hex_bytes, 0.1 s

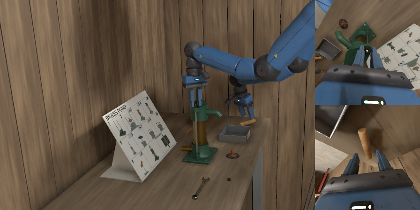R 435 649 1979, 29 94 19, -56 0 83, 52. L 131 457 1593, 0 100 0, -96 0 -28, 21. Base. Camera 1497, -2 27 96, 100 6 0

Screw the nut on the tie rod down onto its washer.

8008008008008008007368047FD7F680080052EC5F800800800
